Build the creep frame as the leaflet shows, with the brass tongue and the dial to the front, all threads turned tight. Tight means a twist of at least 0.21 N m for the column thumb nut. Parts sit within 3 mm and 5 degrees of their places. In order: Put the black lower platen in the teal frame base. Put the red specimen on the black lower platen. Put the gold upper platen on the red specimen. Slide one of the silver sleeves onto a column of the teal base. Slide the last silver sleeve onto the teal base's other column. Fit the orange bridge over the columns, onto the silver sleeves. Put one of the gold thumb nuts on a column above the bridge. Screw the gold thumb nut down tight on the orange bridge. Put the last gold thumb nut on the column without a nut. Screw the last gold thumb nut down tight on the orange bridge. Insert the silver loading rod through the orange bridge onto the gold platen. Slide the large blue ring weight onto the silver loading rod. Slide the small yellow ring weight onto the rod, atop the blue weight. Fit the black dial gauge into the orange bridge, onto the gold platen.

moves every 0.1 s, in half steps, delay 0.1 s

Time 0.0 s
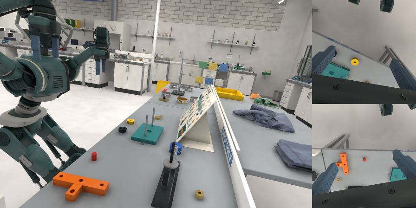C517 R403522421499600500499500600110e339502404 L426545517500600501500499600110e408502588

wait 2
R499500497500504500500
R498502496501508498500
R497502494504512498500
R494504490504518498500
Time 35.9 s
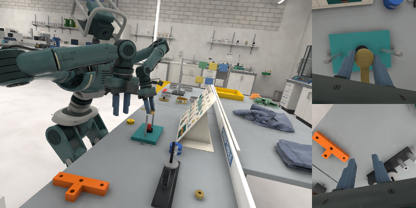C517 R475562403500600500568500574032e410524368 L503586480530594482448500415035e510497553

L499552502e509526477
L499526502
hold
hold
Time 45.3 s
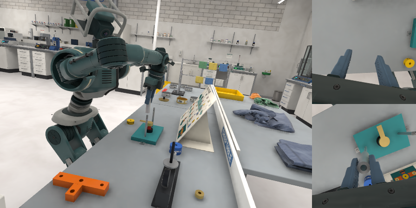C517 R497567463484598507541500591021e467509395 L517560562515599492451500413048e471527628

R501510498
R500510500
R500510500
R500512500
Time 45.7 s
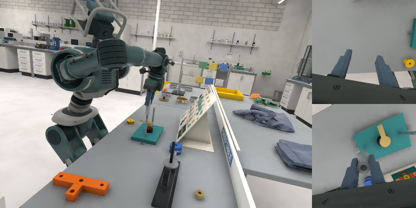C517 R497569463484598507541500591021e467510395 L517560562515599492451500413048e471527628

R500512500
R500510500
R500510500
R500512500
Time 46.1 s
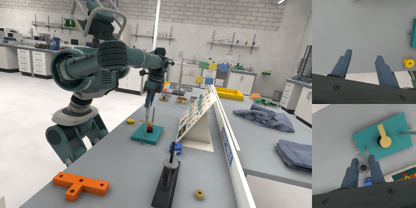C517 R497571463484598507541500591021e467512395 L517560562515599492451500413048e471527628

R500512500
R500510500
R500510500
R500512500
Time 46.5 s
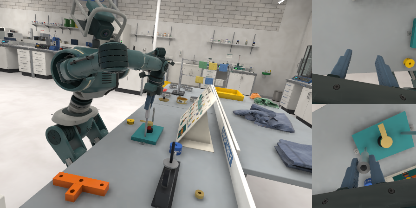C517 R497574463484598507541500591021e468513394 L517560562515599492451500413048e471527628

R500512500
R500510500
R500508500
hold
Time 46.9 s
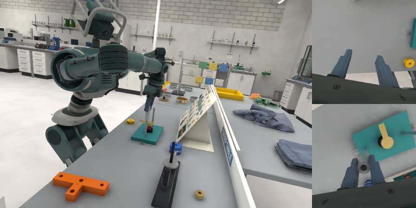C517 R497576463484598507541500591021e468514394 L517560562515599492451500413048e471527628

hold
hold
R500524500e503504502
R502548501e505516499
R503560499e509526501
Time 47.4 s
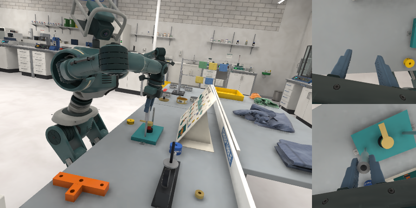C517 R497578463484598507541500591021e468515394 L517560562515599492451500413048e471527628

R501562498e509530501
R501562498e510528503
R501560498
R501548498
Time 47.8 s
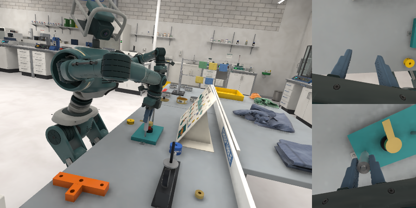C517 R497592463484598507541500591021e471521395 L517560562515599492451500413048e471527628

R501534498
R501518498
hold
R501502498
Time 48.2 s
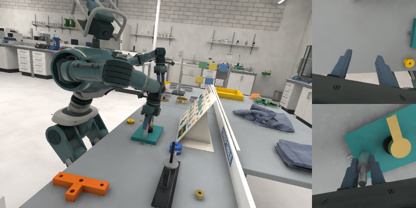C517 R497599463484598507541500591021e472525395 L517560562515599492451500413048e471527628

hold
R500500500
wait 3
R500500500500500500513
hold
hold
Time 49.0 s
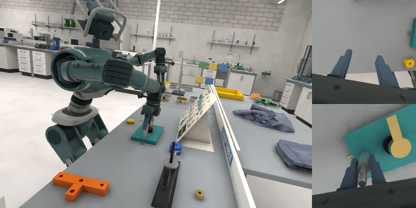C517 R497599463484598507541500591027e472525395 L517560562515599492451500413048e471527628

R500500500
hold
hold
R500474500
R500446500
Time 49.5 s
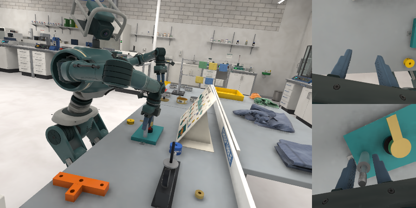C517 R497599463484598507541500591034e472525395 L517560562515599492451500413048e471527628

R500426500
R501418498
R507418488500504500500
R513426473499508497500e474464485
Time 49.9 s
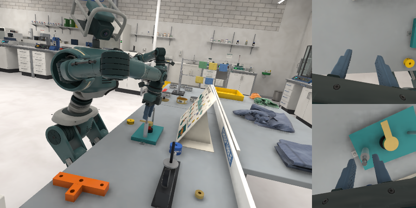C517 R497585463484598507541500591034e469518394 L517560562515599492451500413048e471527628

R527460442498514496500e467480474
R542494416496522495500e463500465
R549516399495526493500e462514462
R550522397495526493503e465516466
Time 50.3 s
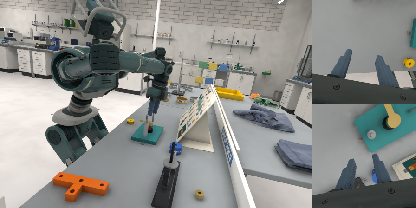C517 R505576449489599507553500585034e463514389 L517560562515599492451500413048e471527628

R549524399494526494500e471514474
R549524399492526493500
R549524399492526493500
R548524398492524493500
